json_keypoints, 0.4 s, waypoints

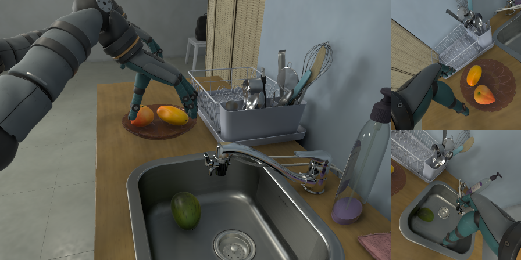R 490 -201 367, 0 1 -100, 100 -1 0, 96, tips 15 -12 123, 21 106 124, 4 106 125, -13 107 122, -28 104 102. L 497 191 359, 0 0 -100, -100 0 0, 96, tips 15 12 123, 21 -106 124, 4 -106 125, -13 -107 122, -28 -104 102. Camera 399 -733 615, 26 84 -47, 96 -28 2
{"right": {"points": [489.8, -201.9, 486.9, 432.0, -200.7, 366.9, 548.0, -201.5, 367.0], "thumb": [14.9, -12.0, 123.1], "index": [21.1, 105.6, 124.2], "middle": [3.9, 106.3, 125.3], "ring": [-12.6, 106.7, 121.6], "little": [-28.2, 104.4, 102.2]}, "left": {"points": [497.0, 191.1, 478.6, 439.0, 191.1, 358.6, 555.0, 191.2, 358.6], "thumb": [15.1, 12.0, 123.1], "index": [21.1, -105.6, 124.2], "middle": [4.0, -106.2, 125.3], "ring": [-12.5, -106.9, 121.5], "little": [-28.1, -104.4, 102.2]}}

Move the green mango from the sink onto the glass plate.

{"right": {"points": [514.0, -162.8, 384.0, 457.4, -157.5, 263.5, 573.3, -160.7, 264.7]}, "left": {"points": [472.8, 290.9, 477.9, 414.6, 290.9, 357.9, 530.6, 291.0, 357.8]}}
